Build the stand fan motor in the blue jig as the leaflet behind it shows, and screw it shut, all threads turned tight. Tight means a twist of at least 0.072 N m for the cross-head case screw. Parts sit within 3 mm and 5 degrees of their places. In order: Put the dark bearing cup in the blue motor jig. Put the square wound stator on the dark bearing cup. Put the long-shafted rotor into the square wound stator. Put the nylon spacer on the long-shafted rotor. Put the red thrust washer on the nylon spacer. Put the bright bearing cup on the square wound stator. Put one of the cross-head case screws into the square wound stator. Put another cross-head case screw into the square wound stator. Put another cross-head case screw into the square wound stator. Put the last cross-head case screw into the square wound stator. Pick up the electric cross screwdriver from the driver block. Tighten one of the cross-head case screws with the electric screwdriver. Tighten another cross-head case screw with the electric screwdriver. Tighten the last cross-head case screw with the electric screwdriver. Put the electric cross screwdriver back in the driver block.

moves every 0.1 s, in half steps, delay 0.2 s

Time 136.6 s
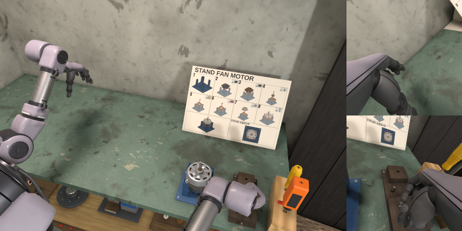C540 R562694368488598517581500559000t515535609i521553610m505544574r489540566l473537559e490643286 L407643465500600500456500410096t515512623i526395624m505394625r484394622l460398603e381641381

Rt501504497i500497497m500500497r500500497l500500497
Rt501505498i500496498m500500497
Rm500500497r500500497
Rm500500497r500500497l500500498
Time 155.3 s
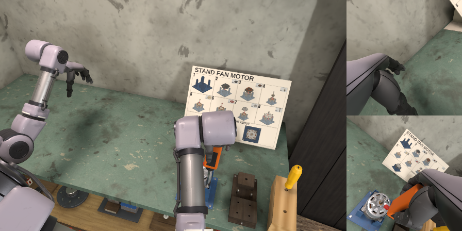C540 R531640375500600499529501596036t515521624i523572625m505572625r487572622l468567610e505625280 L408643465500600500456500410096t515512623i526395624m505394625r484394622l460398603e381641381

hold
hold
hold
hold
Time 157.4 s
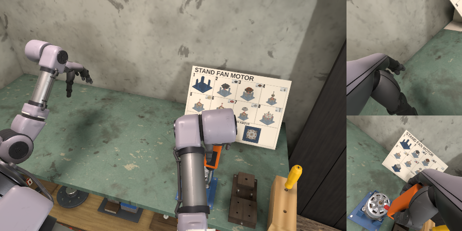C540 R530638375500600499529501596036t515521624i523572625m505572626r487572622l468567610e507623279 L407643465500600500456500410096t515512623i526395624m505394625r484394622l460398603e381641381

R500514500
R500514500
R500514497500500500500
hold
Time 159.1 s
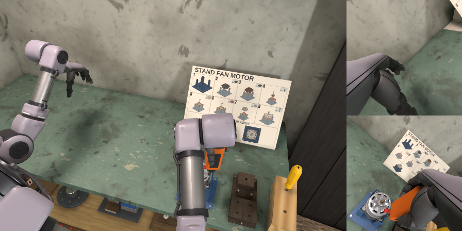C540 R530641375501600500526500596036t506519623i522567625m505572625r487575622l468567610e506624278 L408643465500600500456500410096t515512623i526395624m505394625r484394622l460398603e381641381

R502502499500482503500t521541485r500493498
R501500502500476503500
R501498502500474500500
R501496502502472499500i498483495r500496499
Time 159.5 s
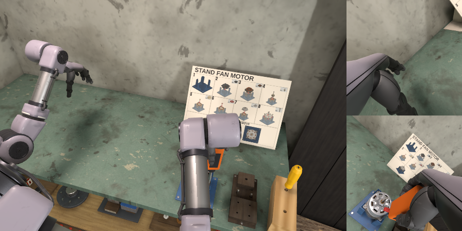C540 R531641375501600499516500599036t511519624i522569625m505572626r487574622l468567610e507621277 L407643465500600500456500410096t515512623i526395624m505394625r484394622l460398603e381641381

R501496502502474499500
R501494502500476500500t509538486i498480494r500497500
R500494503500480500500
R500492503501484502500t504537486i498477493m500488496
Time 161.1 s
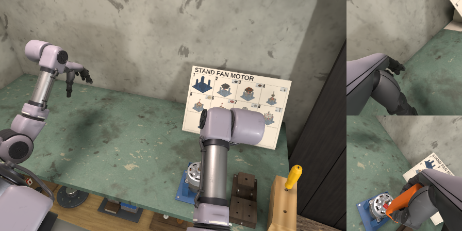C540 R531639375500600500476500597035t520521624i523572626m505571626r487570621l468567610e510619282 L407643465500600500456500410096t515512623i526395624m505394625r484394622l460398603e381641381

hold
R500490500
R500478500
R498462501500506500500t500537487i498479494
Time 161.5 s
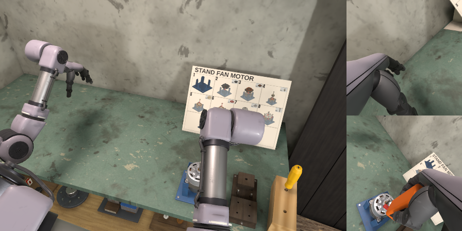C540 R531640375500600500476500597036t517521624i523572625m505572626r487571621l468567610e510619282 L407643465500600500456500410096t515512623i526395624m505394625r484394622l460398603e381641381

R494450502500512500500
R481448505500522500500
R464454510500530500500
R452472512500532500500
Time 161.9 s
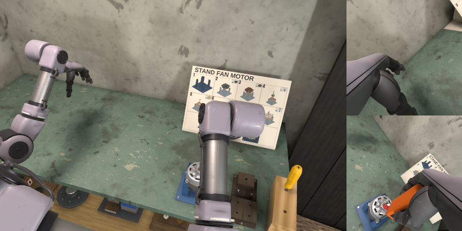C540 R530633375500600500481500598036t516521624i523571625m505572626r487572622l468567610e511616282 L407643465500600500456500410096t515512623i526395624m505394625r484394622l460398603e381641381

R449488514500532500500
R449506514500534500500
R451520513500534500500
R464536510500530500500
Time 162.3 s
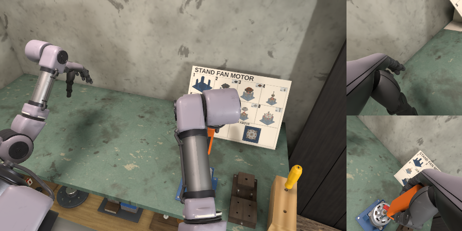C540 R520626378500600500507500600036t514520624i523571625m505572626r487572622l468567610e507624287 L407643465500600500456500410096t515512623i526395624m505394625r484394622l460398603e381641381

R478544505500524500500
R491538502500514500500
R497526500499506498500t504538486i498481494
R502512499
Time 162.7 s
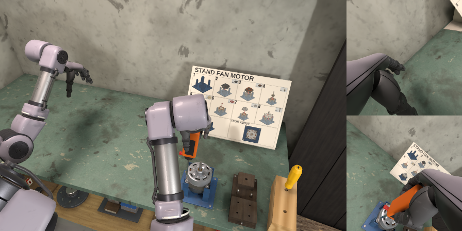C540 R513633380500600500526500597036t514520624i523571625m505572626r487572622l468567610e497637294 L407643465500600500456500410096t515512623i526395624m505394625r484394622l460398603e381641381

R500504500
hold
hold
R500498503500500497500
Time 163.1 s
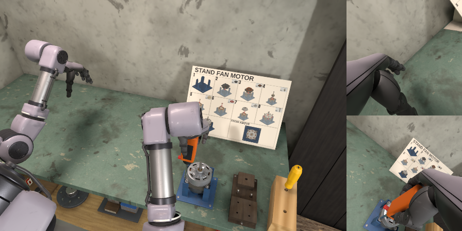C540 R513637379500600500529500596036t515520624i523571625m505572626r487572622l468567610e494640294 L407643465500600500456500410096t515512623i526395624m505394625r484394622l460398603e381641381

R500500503499500493500
R500504503
R501506502
R503508500499500498500
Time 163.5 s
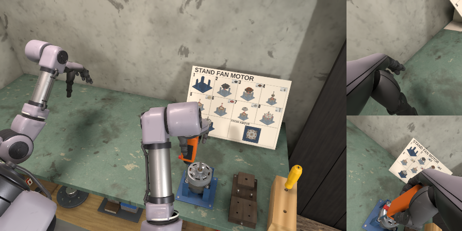C540 R513637380503600500529499596036t515520624i523571625m505572626r487572622l468567610e492642296 L407643465500600500456500410096t515512623i526395624m505394625r484394622l460398603e381641381

R500510500
R500514500
R500514500
R500514500
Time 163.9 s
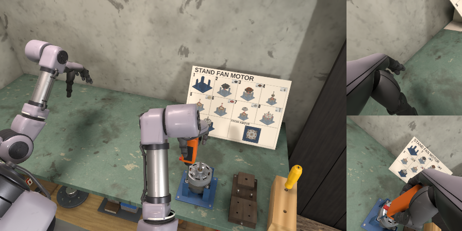C540 R513639380504600499529500596036t515520624i523571625m505572626r487572622l468567610e490644297 L407643465500600500456500410096t515512623i526395624m505394625r484394622l460398603e381641381

R499514498
hold
hold
hold
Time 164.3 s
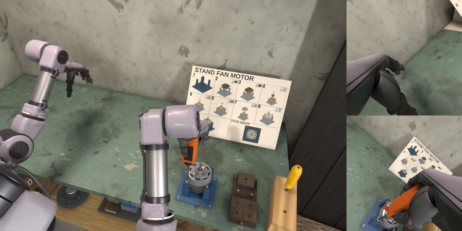C540 R514639380505600500529499596036t515521624i523571625m505572626r487572622l468567610e489644297 L408643465500600500456500410096t515512623i526395624m505394625r484394622l460398603e381641381

R499514498
hold
R497514497t505538486
hold
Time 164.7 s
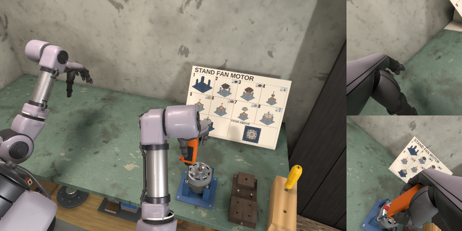C540 R514640380505600499529499596036t515521624i523571625m505572626r487572622l468567610e489644298 L408643465500600500456500410096t515512623i526395624m505394625r484394622l460398603e381641381

hold
R499514498
hold
R500514497
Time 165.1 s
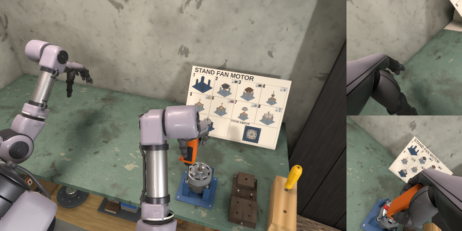C540 R514640380505600499529499596036t515521624i523571625m505572626r487572621l468567610e489644297 L408643465500600500456500410096t515512623i526395624m505394625r484394622l460398603e381641381

hold
hold
R499514498
hold
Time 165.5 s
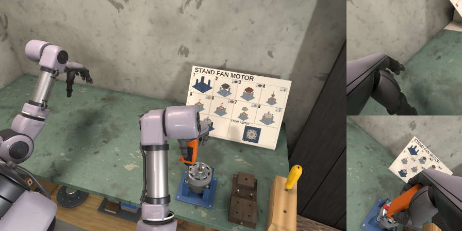C540 R514640380505600499529499596036t515521624i523571625m505572626r487572621l468567610e489644297 L408643465500600500456500410096t515512623i526395624m505394625r484394622l460398603e381641381

hold
R497514497
hold
hold
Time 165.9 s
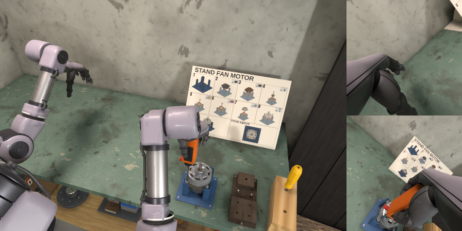C540 R514640380504600499529499596036t515521624i523571625m505572626r487572621l468567610e489644297 L408643465500600500456500410096t515512623i526395624m505394625r484394622l460398603e381641381

R499514498
hold
R499514498
hold
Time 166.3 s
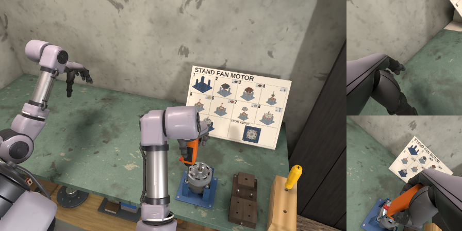C540 R514640380505600499529499596036t515521624i523571625m505572626r487572621l468567610e489644297 L408643465500600500456500410096t515512623i526395624m505394625r484394622l460398603e381641381

hold
hold
hold
R499512498
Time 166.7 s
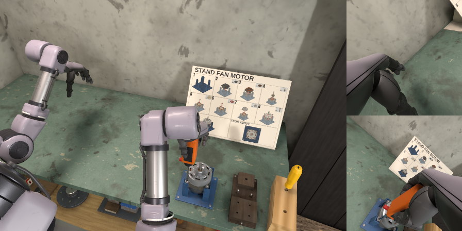C540 R514641380504600499529499596036t516521624i523571625m505572626r487572621l468567610e489645297 L408643465500600500456500410096t515512623i526395624m505394625r484394622l460398603e381641381

hold
hold
Rt510539486i499484496r501492498
R500512497t514539486i499486496m500489496r501492498
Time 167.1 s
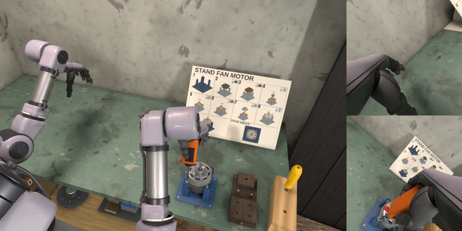C540 R514641380504600499528499596036t510520624i522569625m505572626r487574622l468567610e489644297 L408643465500600500456500410096t515512623i526395624m505394625r484394622l460398603e381641381

hold
Rt518541486i499489497r501492498
Rt519541486
hold
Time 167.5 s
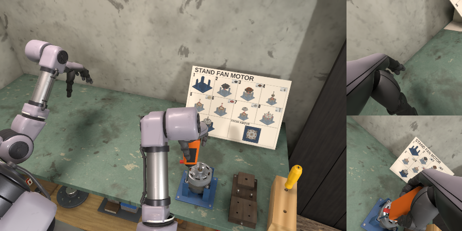C540 R513641380505600500527499596036t506519623i522566624m505572625r487574622l468567610e489644296 L408643465500600500456500410096t515512623i526395624m505394625r484394622l460398603e381641381

Rt520541486i499488497r501493498
hold
Rt521541485
hold
Rt521542485m499489497
hold
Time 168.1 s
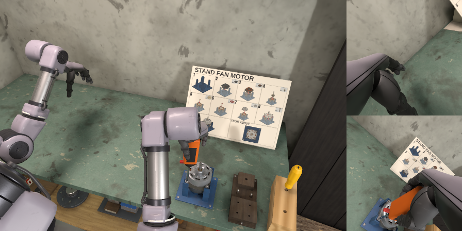C540 R514641380505600499526500597036t508519624i522567625m505572625r487574621l468567610e490644296 L408643465500600500456500410096t515512623i526395624m505394625r484394622l460398603e381641381

Rt521542485m499489497
R499512498500506500500
R500508500500498500500
R500504500501490502500
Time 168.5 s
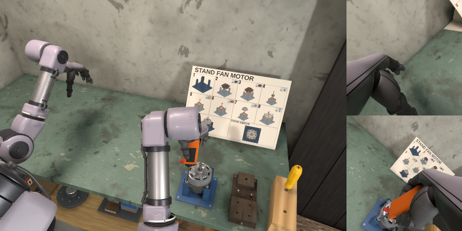C540 R514641380504600499526500597036t510519624i522568625m505572625r487574621l468567610e490644296 L408643465500600500456500410096t515512623i526395624m505394625r484394622l460398603e381641381

R500500500501484502500i498485496m499488497r500494499
R500498500501478502500
R500498500501474502500t516540484i498482495m499488496
R501496502502474499500
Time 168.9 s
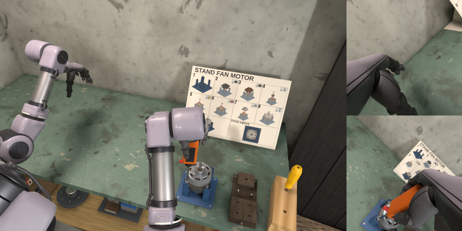C540 R514641380504600499515500599036t515520624i523570625m505573625r487573621l468567610e494640292 L408643465500600500456500410096t515512623i526395624m505394625r484394622l460398603e381641381

R501496502502476499500t510538485i498479494m499488496r500496499
R501494502501478502500t506537485m499488496
R501494502501480502500
R501492502502482499500t501536486i498477493m499489496r500498500
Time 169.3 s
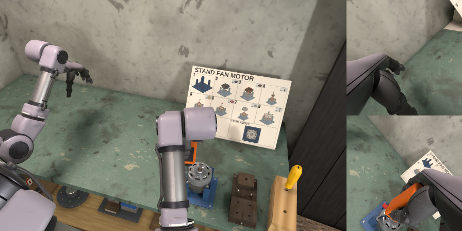C540 R514640380504600500494500600035t524522624i523572626m505571625r487569620l468567610e500634288 L407643465500600500456500410096t515512623i526395624m505394625r484394622l460398603e381641381

R501492502502486499500t499536486m499490496
R501492502500488500500t497536487r500498500
hold
Rt496536487
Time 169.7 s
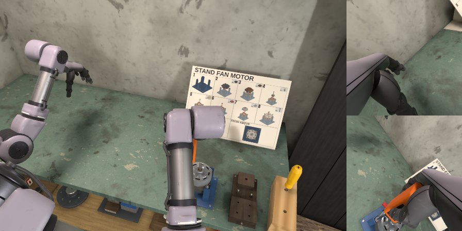C540 R514639380504600502478499598034t526522624i523573626m505570625r487568620l468567610e503630287 L407643465500600500456500410096t515512623i526395624m505394625r484394622l460398603e381641381

R502498499500500500500
Rt496536486
hold
hold
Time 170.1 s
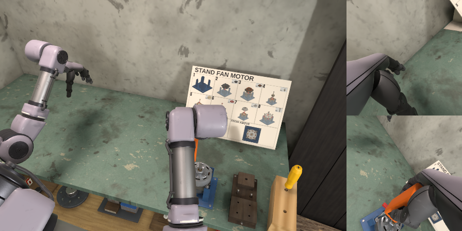C540 R514639380504600502476499597035t522522624i523573626m505571625r487569621l468567610e503630287 L407643465500600500456500410096t515512623i526395624m505394625r484394622l460398603e381641381

R500490500
R500478500t499536486i498478493r501495499
R501462504500506500500
R502452509500512500500
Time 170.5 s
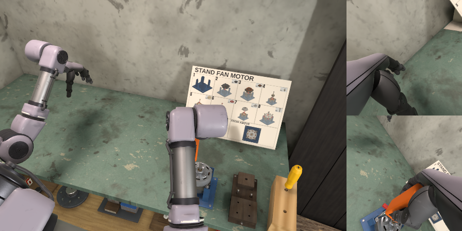C540 R514639380504600502476499597036t519522624i523572626m505572626r487570621l468567610e503629287 L407643465500600500456500410096t515512623i526395624m505394625r484394622l460398603e381641381

R505450522500522500500i498480494r501494499
R510458536500530500500
R510474546500532500500
R511486551499534498500
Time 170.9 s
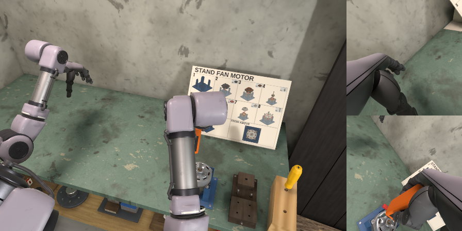C540 R515630382504600501486499599036t517521624i523571625m505572626r487571621l468567610e504629294 L407643465500600500456500410096t515512623i526395624m505394625r484394622l460398603e381641381

R512504548499534498500
R510520546499534498500
R506536532499530498500t501537486r501493498
R503544519499524498500
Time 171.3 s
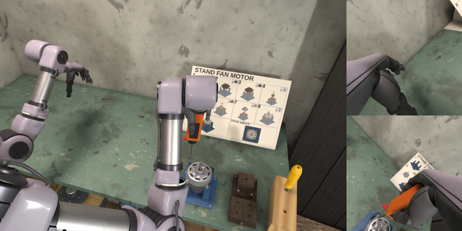C540 R517627392504600501510499599036t517521624i523571625m505572626r487571622l468567610e493638317 L407643465500600500456500410096t515512623i526395624m505394625r484394622l460398603e381641381

R501538507500516497500
R500528503
R500512500500502500500
hold
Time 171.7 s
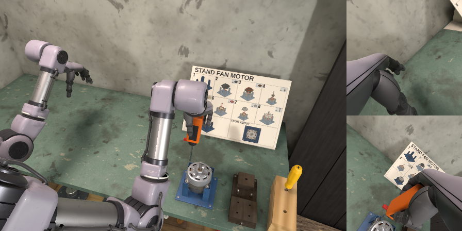C540 R518635397504600499528500596036t516521624i523571625m505572626r487572621l468567610e482643325 L407643465500600500456500410096t515512623i526395624m505394625r484394622l460398603e381641381

hold
hold
R502498499500500494500t501537487r501493498
R502500499502500493500
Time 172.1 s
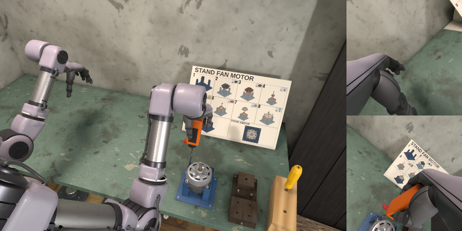C540 R518637397504600499529500596036t516521624i523571625m505572626r487572621l468567610e481644324 L407643465500600500456500410096t515512623i526395624m505394625r484394622l460398603e381641381

R502504499
R503508500500500497500
R502510499
R500512500
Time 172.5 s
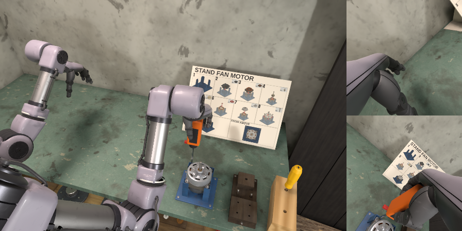C540 R519637397507600500529498596036t515521624i523571625m505572626r487572621l468567610e480645323 L407643465500600500456500410096t515512623i526395624m505394625r484394622l460398603e381641381

R500512500
R500514500
R499516498
Ri499482495r501493498
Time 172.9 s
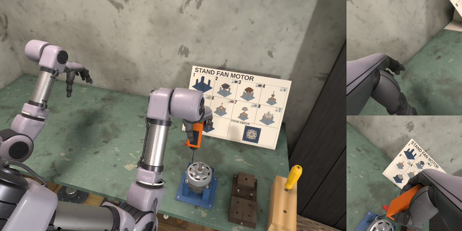C540 R519639397508600500529497596036t514521624i523571625m505572626r487572621l468567610e479646323 L408643465500600500456500410096t515512623i526395624m505394625r484394622l460398603e381641381

hold
hold
hold
hold
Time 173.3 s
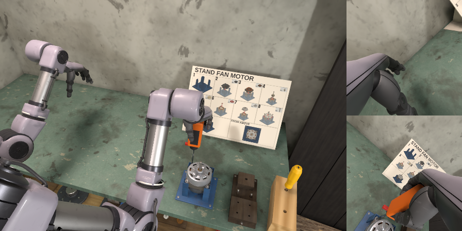C540 R519640397508600500529497596036t513521624i523571625m505573626r487573621l468567610e479646322 L408643465500600500456500410096t515512623i526395624m505394625r484394622l460398603e381641381

Rt505537487r501492498
R499514498
hold
R499514498
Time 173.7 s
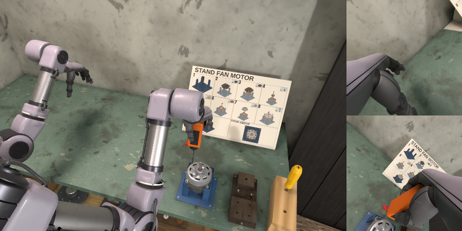C540 R519640397508600500529497596036t513521624i523571625m505573626r487573621l468567610e479646322 L408643465500600500456500410096t515512623i526395624m505394625r484394622l460398603e381641381

hold
hold
R499514498
hold
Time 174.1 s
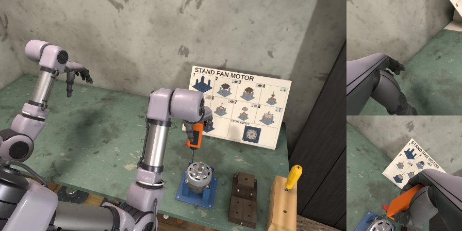C540 R519640397508600500529497596036t514521624i523571625m505573625r487573621l468567610e479646322 L408643465500600500456500410096t515512623i526395624m505394625r484394622l460398603e381641381

hold
R497514497
Rt506537486r501493498
R499514498
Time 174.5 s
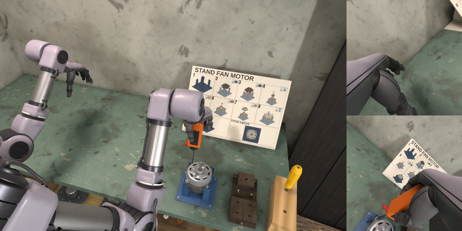C540 R519640397508600500529498596036t514521624i523571625m505573625r487573621l468567610e479646322 L408643465500600500456500410096t515512623i526395624m505394625r484394622l460398603e381641381

hold
R499514498
hold
hold
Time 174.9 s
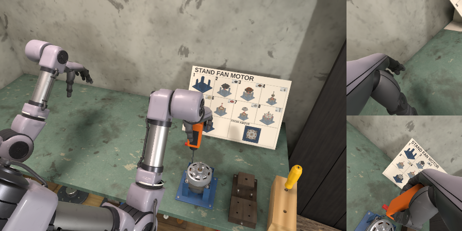C540 R519640397508600500529497596036t516521624i523571625m505572625r487572620l468567610e479647322 L408643465500600500456500410096t515512623i526395624m505394625r484394622l460398603e381641381

R499514498
hold
Rt503536487i498480495r501493499
R497514497
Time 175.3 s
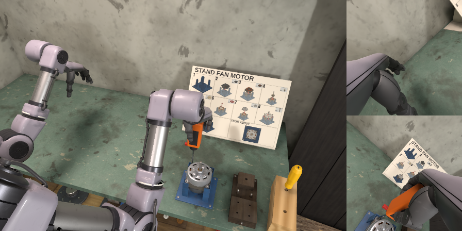C540 R519640397508600500529497596036t516521624i523572625m505572625r487572620l468567610e479647322 L408643465500600500456500410096t515512623i526395624m505394625r484394622l460398603e381641381

hold
hold
R499514498
hold
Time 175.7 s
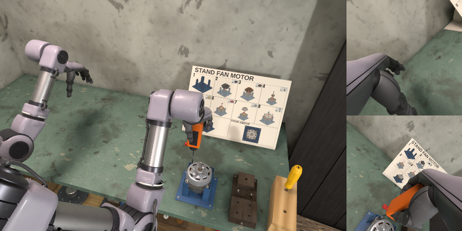C540 R519640397508600500529497596036t516521624i523572625m505572625r487572621l468567610e479647322 L408643465500600500456500410096t515512623i526395624m505394625r484394622l460398603e381641381

hold
hold
hold
Rt507538487i499483495m500488497r502492498
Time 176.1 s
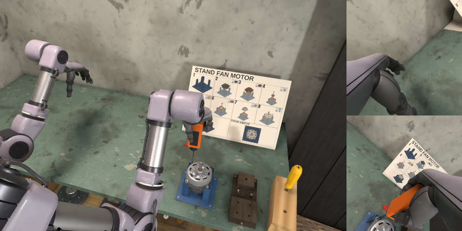C540 R519641397508600500528497596036t513521624i523570625m505573625r487573621l468567610e479647322 L408643465500600500456500410096t515512623i526395624m505394625r484394622l460398603e381641381

hold
Rt513539487i499487497m500489497r502491498
Rt516540486i499489497r502491498
R500512500t519541486r502491498
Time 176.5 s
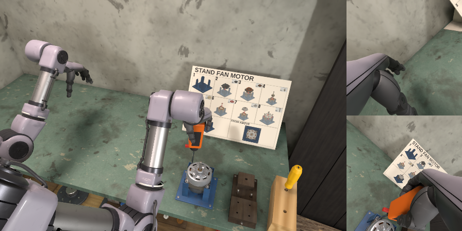C540 R519641397508600501527497596036t506519623i522567625m505572625r487574621l468567610e479647322 L407643465500600500456500410096t515512623i526395624m505394625r484394622l460398603e381641381

hold
Rt520541486m499489497r501491498
hold
Rt521541485m499489497
hold
Rt522542485m499489497
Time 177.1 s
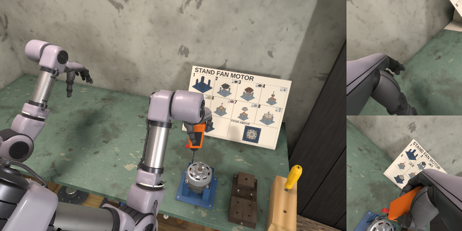C540 R519641397508600501526497596036t507519624i522567625m505572625r487574621l468567610e479647322 L408643465500600500456500410096t515512623i526395624m505394625r484394622l460398603e381641381

hold
hold
R499508498498500501500t521542485m499489497
R499504498498490501500
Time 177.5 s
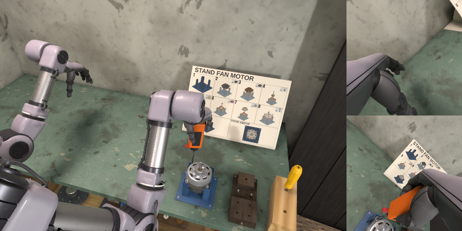C540 R519641397508600500526498597036t509519624i522568625m505572625r487574621l468567610e479647322 L408643465500600500456500410096t515512623i526395624m505394625r484394622l460398603e381641381

R499502498501482502500
R500500500501478502500t518541484i498485496m499488496
R500498500501474502500
R500498503501474502500t513539484i498482495m499488496r501492498
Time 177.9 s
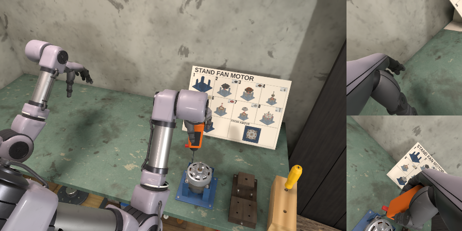C540 R519641397508600501513498599036t516520624i523570625m505573626r487572621l468567610e484644318 L408643465500600500456500410096t515512623i526395624m505394625r484394622l460398603e381641381

R501496502502476499500t510538485m499488496
R500496500502478499500t507537486i498479494m499489496
R500494500503480500500t504536486m499489496r501494498
R501494502501482502500t501536487m499490497
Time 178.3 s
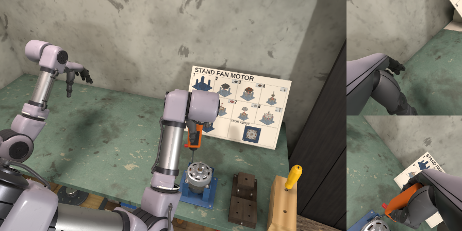C540 R519640397507600502494499600035t523522624i523572626m505572626r487569621l468567610e489642316 L407643465500600500456500410096t515512623i526395624m505394625r484394622l460398603e381641381

R501492502500486500500
R501492502502488499500t497536487i498478494m499491497r501496499
hold
Rt495536487m499491497r501496499
